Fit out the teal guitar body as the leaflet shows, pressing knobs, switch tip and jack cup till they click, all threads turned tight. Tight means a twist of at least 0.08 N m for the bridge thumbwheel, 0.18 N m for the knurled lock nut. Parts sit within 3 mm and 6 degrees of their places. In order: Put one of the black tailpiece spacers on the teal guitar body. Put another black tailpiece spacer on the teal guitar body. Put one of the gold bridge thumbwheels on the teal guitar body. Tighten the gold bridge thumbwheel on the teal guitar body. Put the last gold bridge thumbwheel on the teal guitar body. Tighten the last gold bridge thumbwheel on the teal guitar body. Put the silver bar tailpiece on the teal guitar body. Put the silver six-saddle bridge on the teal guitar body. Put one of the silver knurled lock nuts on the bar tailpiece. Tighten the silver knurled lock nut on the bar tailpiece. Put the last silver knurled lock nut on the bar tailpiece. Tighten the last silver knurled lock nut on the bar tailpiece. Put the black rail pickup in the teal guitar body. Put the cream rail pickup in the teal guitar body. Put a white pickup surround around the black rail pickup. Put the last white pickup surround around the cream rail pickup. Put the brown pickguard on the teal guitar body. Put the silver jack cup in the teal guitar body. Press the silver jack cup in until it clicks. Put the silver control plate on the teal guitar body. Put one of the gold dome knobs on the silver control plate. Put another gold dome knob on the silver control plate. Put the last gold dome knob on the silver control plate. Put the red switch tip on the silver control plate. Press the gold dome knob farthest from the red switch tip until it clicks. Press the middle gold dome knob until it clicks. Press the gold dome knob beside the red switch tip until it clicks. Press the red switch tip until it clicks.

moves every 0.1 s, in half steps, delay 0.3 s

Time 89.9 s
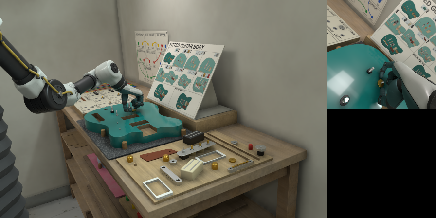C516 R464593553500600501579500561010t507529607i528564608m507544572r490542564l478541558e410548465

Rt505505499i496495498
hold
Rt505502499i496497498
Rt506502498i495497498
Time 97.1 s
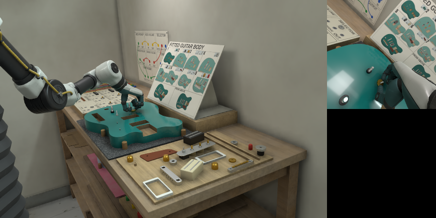C516 R465593553500600501579500561007t518531607i518563608m507544572r490542564l478541558e410548465

Rt487502500i511498500
Rt487503500i511496500
Rt493504500i506495500
Rt499506499i500494499
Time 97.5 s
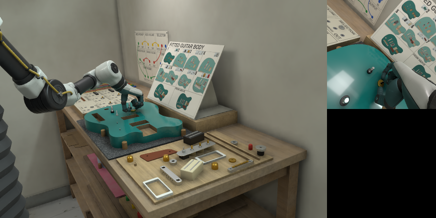C516 R464593553500600501579500561012t514528607i522566608m507544572r490542564l478541558e410548465

Rt504507499i496492498
Rt505507499i496493498
Rt505504500i497496499
Rt505503499
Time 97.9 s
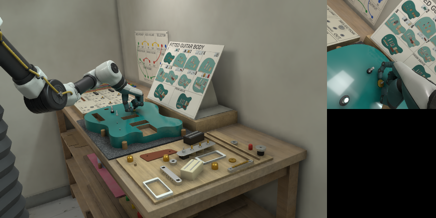C516 R464593553500600501579500561002t506534606i528559607m507544572r490542564l478541558e410548465

Rt506502498i496497498
Rt507502498i495497498
Rt507502498i494498498
Rt508503498i494497498
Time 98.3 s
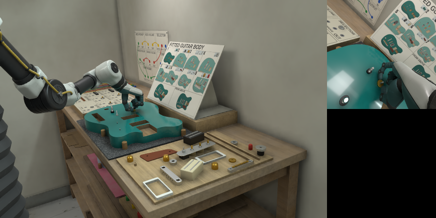C516 R464593553500600501579499561003t509534607i527559608m507544572r490542564l478541558e410548465

Rt508503497i495496497
Rt507504497
Rt505504497
Rt502498499i499502500
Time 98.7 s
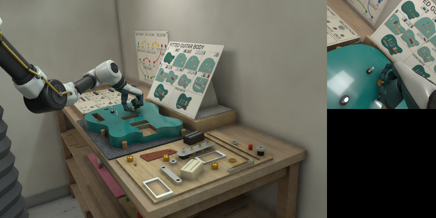C516 R464592553500600501579499561006t515532608i520563609m507544572r490542564l478541558e410548465

Rt501497499i499505500
Rt500497500i500505500
Rt495498500i505502500
Rt489500500i509498500
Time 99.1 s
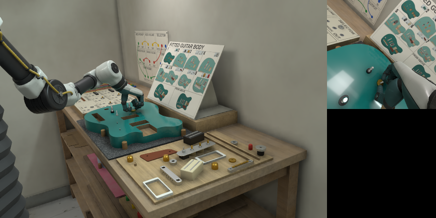C516 R465593553500600501579500561008t519531607i518563608m507544572r490542564l478541558e410548465

Rt487502500i512496500
Rt490503500i508495500
Rt497505500i503495499
Rt502507500i497493499
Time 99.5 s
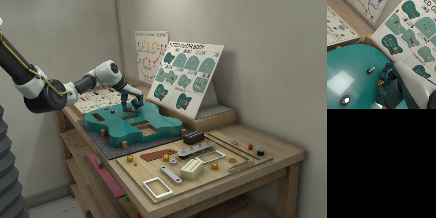C516 R464593553500600501579500561010t509529606i526565608m507544572r490542564l478541558e410548465

Rt505508499i496493498
Rt504505499i496495499
Rt505503498
Rt506503498i496496498
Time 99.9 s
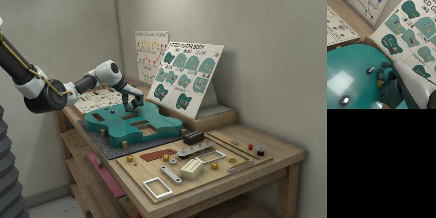C516 R464593553500600501579499561002t506534607i528559608m507544572r490542564l478541558e410548465

Rt507503498i495497497
Rt507503498i494497498
Rt507503497i494496497
Rt507503497i495495497
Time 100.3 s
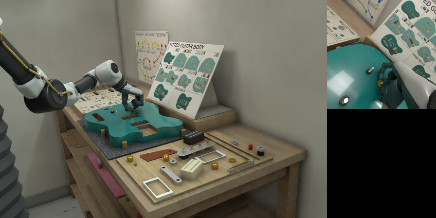C516 R464593553500600501579499561004t509533608i527560608m507544572r490542564l478541558e410548465

Rt506504497
hold
Rt502498500i499501500
Rt502497500i499504500
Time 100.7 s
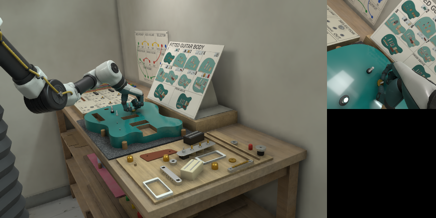C516 R464593553500600501579500561006t516532607i519562608m507544572r490542564l478541558e410548465

Rt501496500i499505500
Rt497498500i502504500
Rt492500500i508500500
Rt488502500i512497500
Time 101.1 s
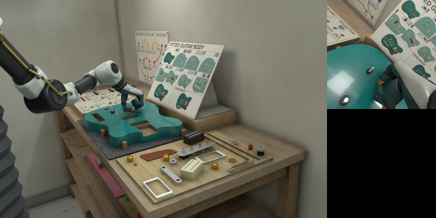C516 R464593553500600501579500561010t519529607i518564608m507544572r490542564l478541558e410548465

Rt488503500i510496500
Rt494504500i505495499
Rt500506499i499494498
Rt504507499i496492498
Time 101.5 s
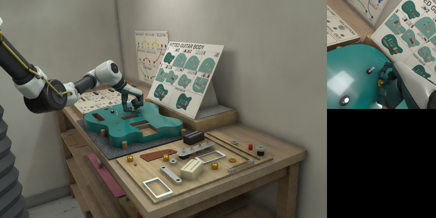C516 R464593553500600501579500561010t509529607i527565608m507544572r490542564l478541558e410548465

Rt505505499
Ri497496499
Rt505503498i496497498
Rt506502498
